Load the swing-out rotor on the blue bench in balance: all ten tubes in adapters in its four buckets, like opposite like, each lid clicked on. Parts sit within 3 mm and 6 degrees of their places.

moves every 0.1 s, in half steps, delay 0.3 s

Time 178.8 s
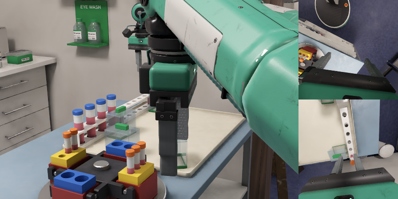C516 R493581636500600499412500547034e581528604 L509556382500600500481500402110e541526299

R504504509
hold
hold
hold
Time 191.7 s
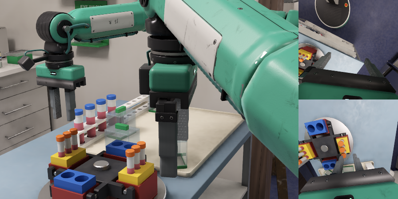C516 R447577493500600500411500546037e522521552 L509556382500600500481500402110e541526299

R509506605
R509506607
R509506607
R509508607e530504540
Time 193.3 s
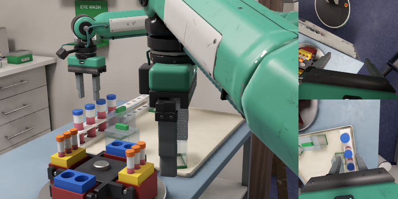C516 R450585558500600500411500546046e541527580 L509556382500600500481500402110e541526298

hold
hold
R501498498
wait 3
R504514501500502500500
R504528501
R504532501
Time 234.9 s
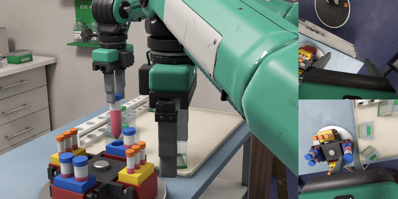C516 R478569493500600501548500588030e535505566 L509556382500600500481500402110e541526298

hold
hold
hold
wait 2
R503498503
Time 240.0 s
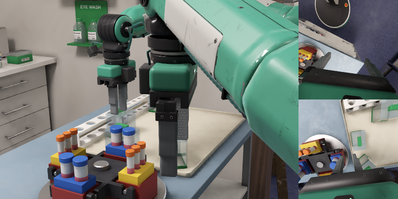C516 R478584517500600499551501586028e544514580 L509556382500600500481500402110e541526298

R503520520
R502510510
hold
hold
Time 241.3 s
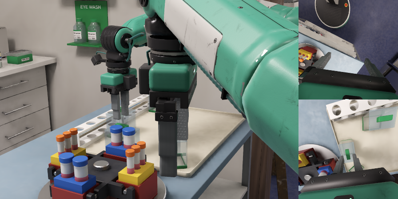C516 R478591528500600500552500586028e548517585 L509556382500600500481500402110e541526298

hold
R504516499
R507534496500502502500
R505540495
R501532498
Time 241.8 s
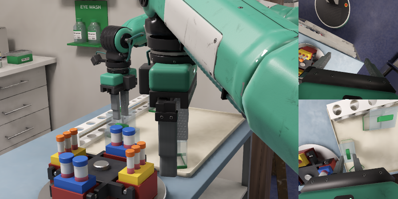C516 R478591527500600500552500586028e548518585 L509556382500600500481500402110e541526298

R502518500
hold
hold
R502498501500500500472
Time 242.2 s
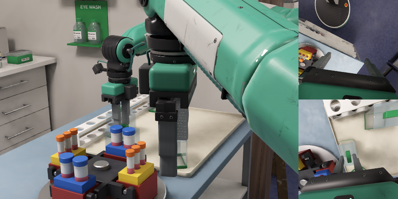C516 R478599526500600500552500585028e547521584 L509556382500600500481500402110e541526298

R502498501
hold
hold
hold
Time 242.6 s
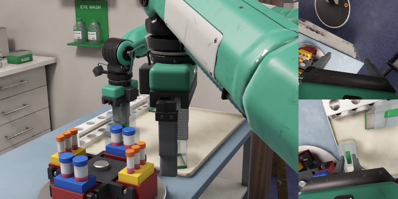C516 R478599527500600500552500585013e547521585 L509556382500600500481500402110e541526298

hold
R502466500
R502430500
R502398500e510456498
R503388497e509450494
R498386482e498452484
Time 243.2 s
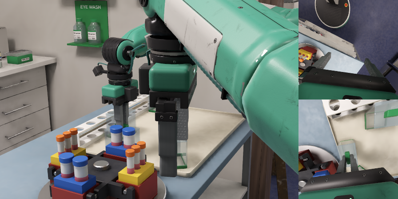C516 R478592526500600500552500585013e548518585 L508556382500600500481500402110e541526298

R493394461e485454471
R484412434500498500500e466456453
R479430414
R478452398500498500500
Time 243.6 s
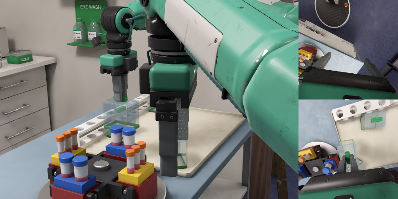C516 R478573524500600500552500585013e548508582 L509556382500600500481500402110e541526298

R476468391498498500500
R475482389
R475488389500498500500
R475494389500496500500
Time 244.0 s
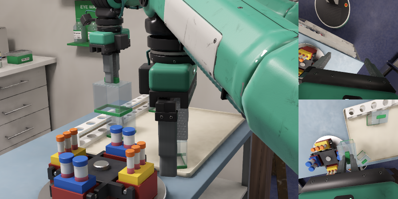C516 R473560506500600500551500586013e538502568 L509556382500600500481500402110e541526298

R475496389e450496405
R475496389e456496402
R475494389499498502500
R475498389
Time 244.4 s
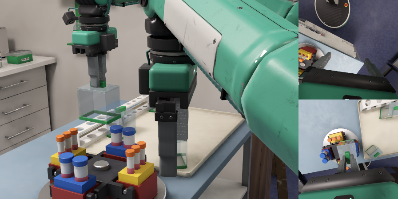C516 R466558479501600500549500587013e527500549 L508556382500600500481500402110e541526298

R477502395
R483516422500498500500
R491528455
R498526482
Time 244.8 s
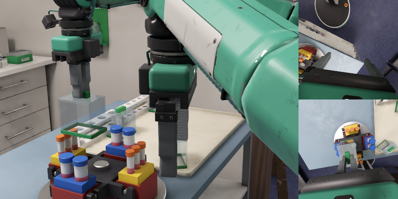C516 R461557458500600500549500587013e519501528 L509556382500600500481500402110e541526299

R500512498
R502500501
hold
hold
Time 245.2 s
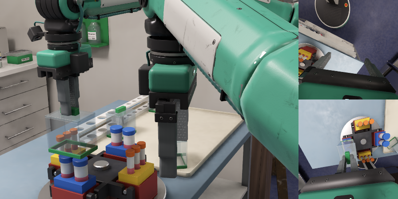C516 R459562449500600500548500588013e517504522 L508556382500600500481500402110e540525299

R502498501
hold
hold
hold
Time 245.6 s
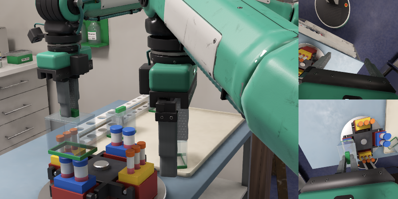C516 R459562449500600500548500588013e517504522 L509556382500600500481500402110e541525299

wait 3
R505498503
hold
R503496503
hold
hold
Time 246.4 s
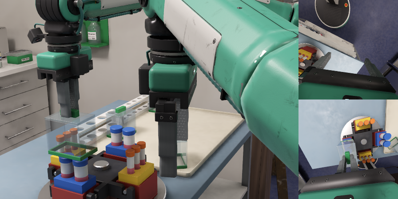C516 R459563449500600500548500588013e517504522 L509556382500600500481500402110e541525299

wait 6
R502504501
R502510501500498500500
R502516501
R502514501
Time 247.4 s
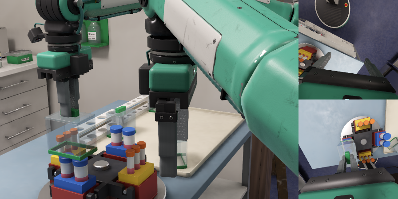C516 R459563449500600500548500588013e517504522 L509556382500600500481500402110e541525299

R504508501
hold
hold
hold
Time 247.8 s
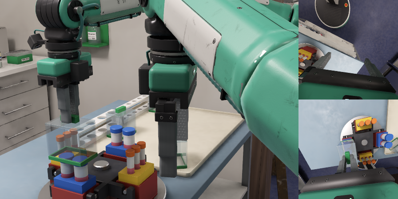C516 R459566449500600500547500588013e516506522 L508556382500600500481500402110e541525299

R502498501
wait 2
R502516501
R501534504499498502500
R501544504
R500540502
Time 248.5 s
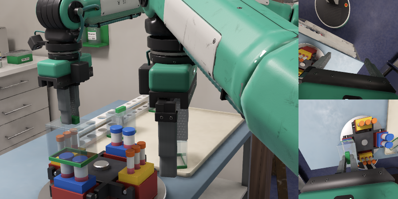C516 R459567449500600500547500588013e516506522 L509556382500600500481500402110e541525299

R502532501
R502520501
R504510501
hold
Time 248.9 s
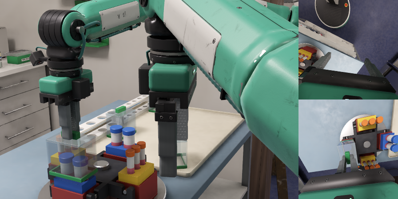C516 R458576449500600499546501589013e515511523 L508556382500600500481500402110e540525299

hold
hold
R504500501
R504494501
hold
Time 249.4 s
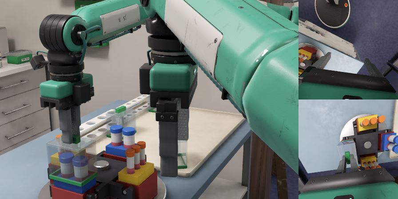C516 R459577449499600500546501589013e515511523 L509556382500600500481500402110e540525299

R506494501
R506498501
R504502501
R502504501
R502504501
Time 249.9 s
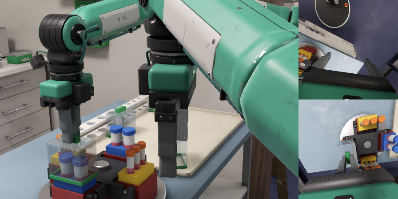C516 R459576449499600499546501589013e515511523 L508556382500600500481500402110e540525299

R502502501
hold
hold
R503510503
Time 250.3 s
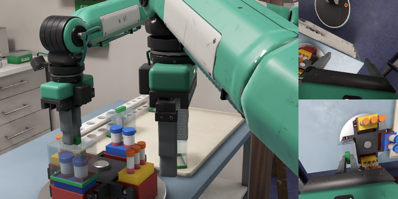C516 R459577449500600500546501589013e515511523 L509556382500600500481500402110e541525299

R503520503
R503524503
R502520501
R502520501
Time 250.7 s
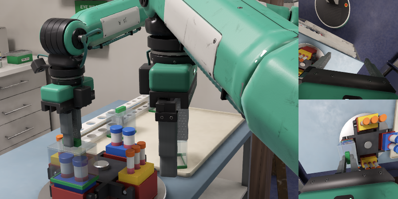C516 R459580449500600500546501589013e515513523 L509556382500600500481500402110e541525299

R502528501
R500530502
R502528501
hold
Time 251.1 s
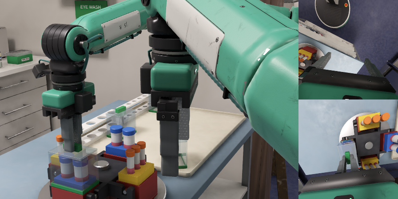C516 R459581449499600499546501589013e514514523 L509556382500600500481500402110e541525299

hold
R502520501
R502510501500500500500
R502502501
R502494501
hold
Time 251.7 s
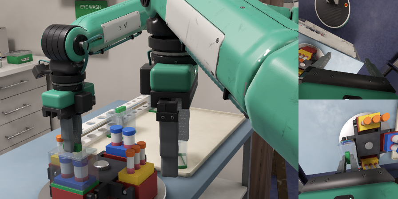C516 R459581449499600499546501589013e515514523 L509556382500600500481500402110e540526299

R503494503499500502500
hold
hold
R502494501
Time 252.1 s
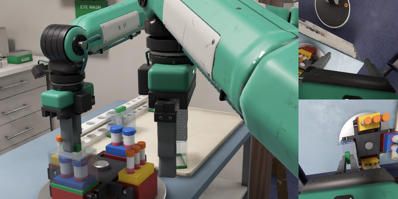C516 R459581449499600499546502589013e515513524 L508556382500600500481500402110e540526299

hold
R502496501
R502498501500500500511
hold
